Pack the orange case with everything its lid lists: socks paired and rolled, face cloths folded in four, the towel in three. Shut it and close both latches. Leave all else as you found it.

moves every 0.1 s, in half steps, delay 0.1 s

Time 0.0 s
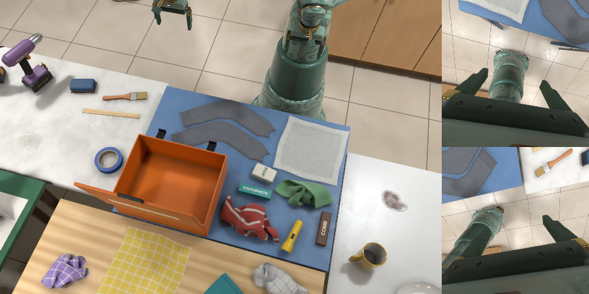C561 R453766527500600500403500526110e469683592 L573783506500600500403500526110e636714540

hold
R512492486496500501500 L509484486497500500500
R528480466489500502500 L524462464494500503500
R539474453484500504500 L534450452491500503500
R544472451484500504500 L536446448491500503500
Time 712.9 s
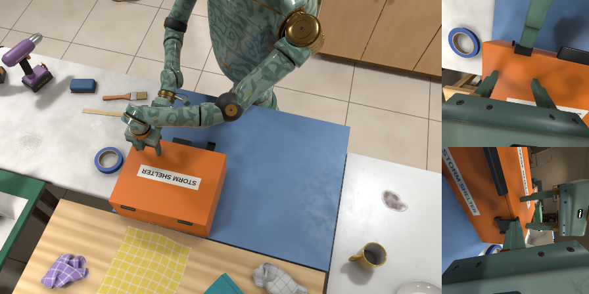C561 R436804430474534410490406467000e450789551 L431805414500600498596500472069e503752423

R503502509 L506532500
R506502516500500500500 L506522500
R509502519500498500500 L507512499
R512502519 L506502500
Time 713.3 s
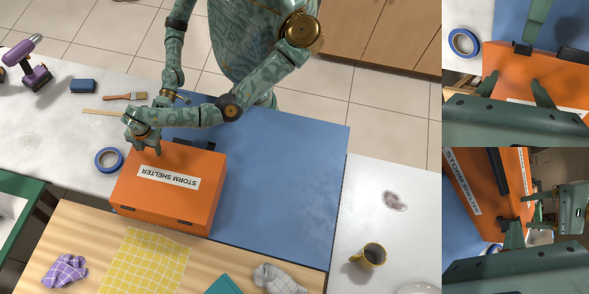C561 R437805432474534410491406467000e450790554 L431805414500600500596500472069e503752423

R519504521500496500500 L510492499
R535512520500492500500 L530486494
R550520516500488500500 L549486488
R557526515500486500500 L556492484
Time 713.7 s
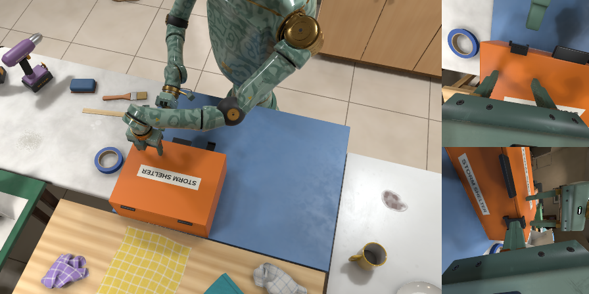C561 R442806436477534409492406467000e451790559 L434804414500600500596500472070e506754420

R559526513500484500500 L556492484500500500500
R560526515500484500500 L557492485
R559526513499486499500 L557492485
R562526502500486500500 L563496482
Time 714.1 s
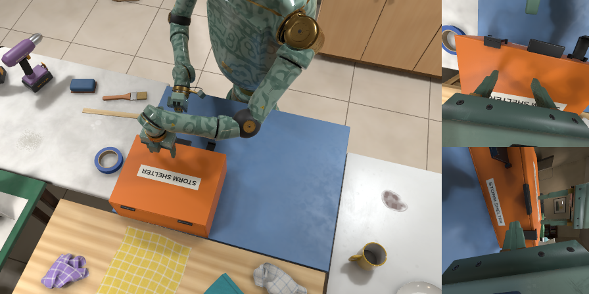C561 R455812439488534407496406466000e454791563 L446802410500600500596500472070e518759413

R565526494500486500500 L569500483
R567526490500486500500 L571502480
R567526490500484500500 L571502480
R567526490500484500500 L569500480
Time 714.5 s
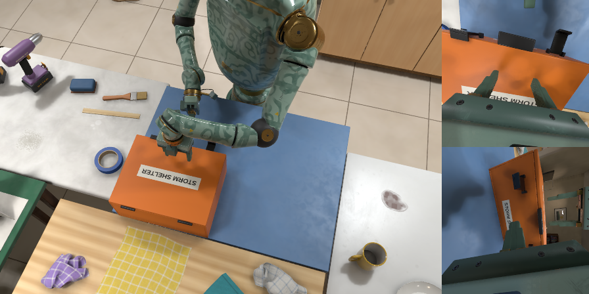C561 R469818439498534406499406466000e458793562 L461802406499600500596500472070e532762405

R567524490500486500500 L567502481
R567516484500490500500 L563508482
R562506478500494500500 L554512485
R537500484 L533510491
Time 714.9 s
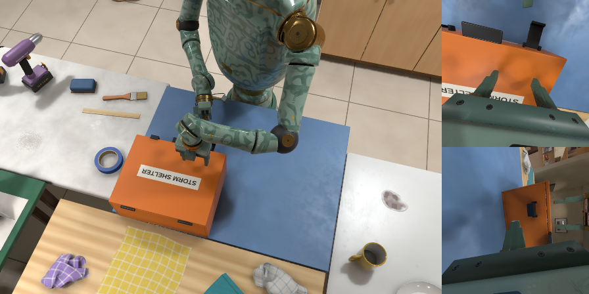C561 R484822436507534406503406466000e463794557 L475803402500600500596500472070e547762401

hold
R499500501
hold
hold
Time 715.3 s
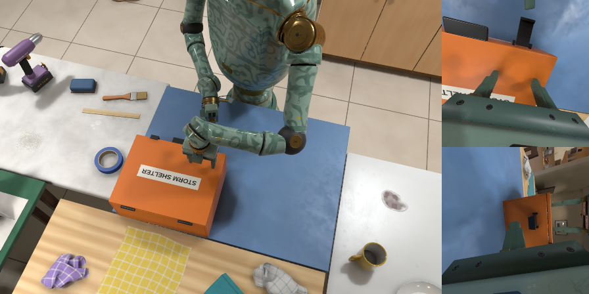C561 R488823434508534406503406466000e466795555 L479804401500600500596500472070e551762400

hold
R501500501
R503498503
R504498502
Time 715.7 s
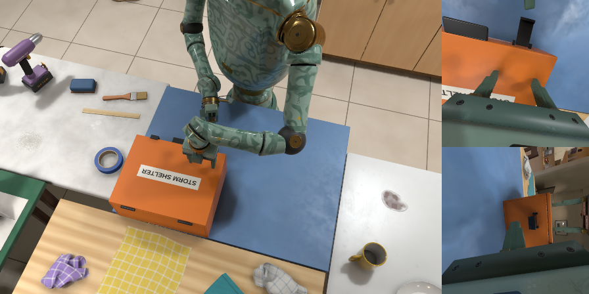C561 R489823434508534406503406466000e466795555 L480804401500600500596500472070e551762400

hold
hold
hold
R494500484 L499502501
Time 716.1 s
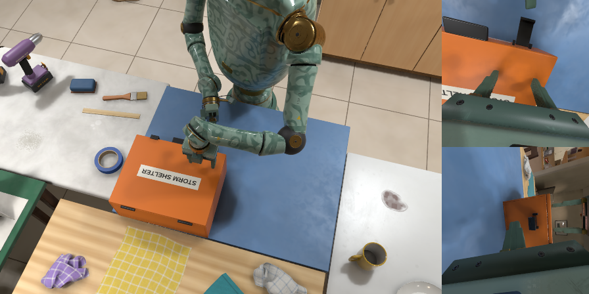C561 R489823434508534406503406466000e466795555 L479804401500600500596500472070e551762400

R487500468 L499506501
R488498467 L500510500
R492492474 L500510500e498512510
R498480489 L500508503
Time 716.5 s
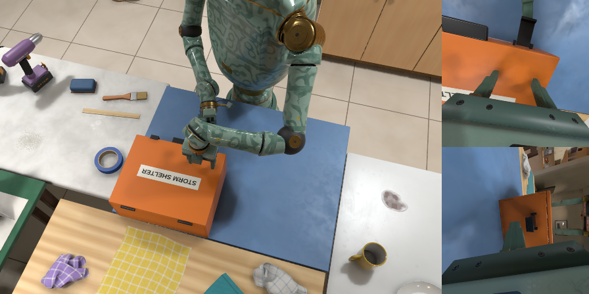C561 R487822428508534406503406466000e465794550 L479805401500600500596500472070e551763401

R500470497 L500512503
R500472500 L500514503500500500500
R499476499 L501518501
R497478494 L501520501
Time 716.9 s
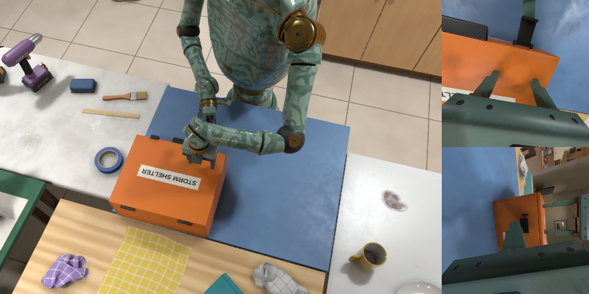C561 R487817427508534406503406466000e462793548 L479805401500600500596500472070e550764402

R497478491 L501522501
R496482487 L501524501
R496482484 L501526501
R495484483 L500528503
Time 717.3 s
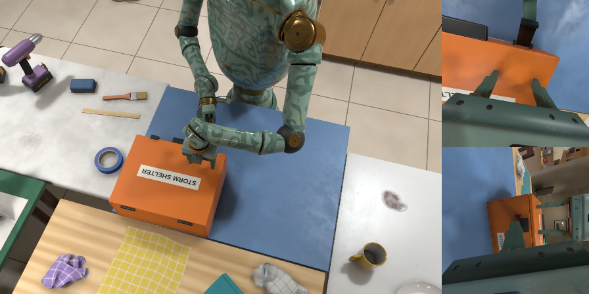C561 R486812425508534406503406466000e461793546 L479805401500600500596500472070e550764402

R496486484
R495486486 L501530501
R495482486 L501532501
R495480486
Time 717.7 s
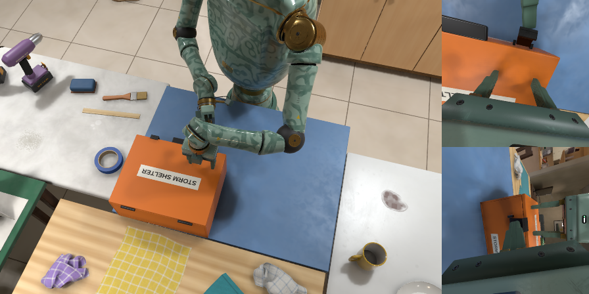C561 R486808423508534406503406466000e459792543 L479805401500600500596500472070e550764402

R495480486
R495486483
R496494481
R496498481
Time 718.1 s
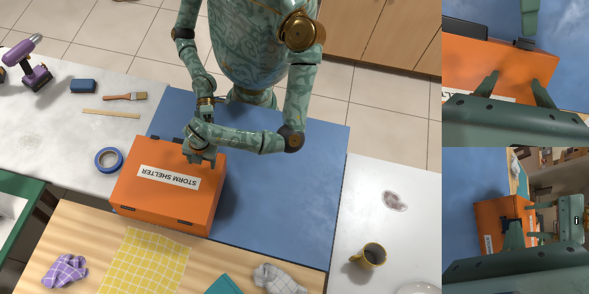C561 R485805420508534406503406466000e458791540 L479805401500600500596500472070e550764402

R495500483 L500532503
R494502484
R491502481 L501532504
R491502478
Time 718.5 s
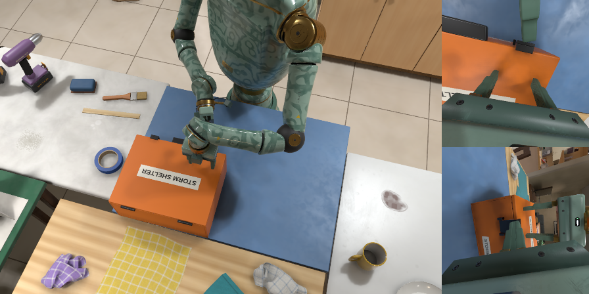C561 R485805418508534406503406466000e457790538 L479805401500600499596500472070e550764402

R491504476
R494504481500500500500
R492502483
hold
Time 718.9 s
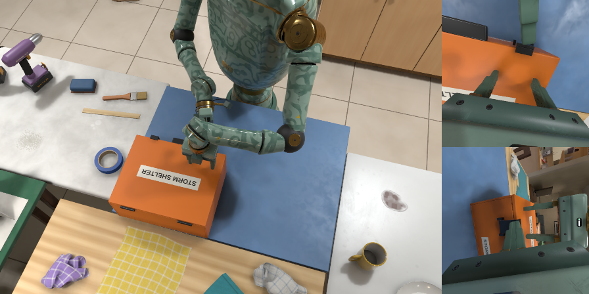C561 R485805417509534406503406466000e457790537 L479805401500600498596500472069e550764402

hold
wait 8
R493500493 L501530507
R494500500 L503528506
R500502508 L501526504
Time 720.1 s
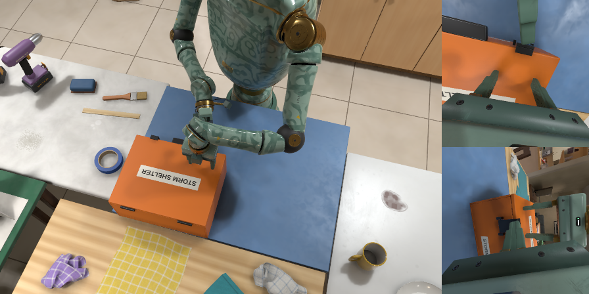C561 R484804417509534406503406466000e457790537 L479805401500600499596500472069e550764402

R499500517 L501522504
R498498524 L501512504
R496496525 L501500504
R495496527 L501488504
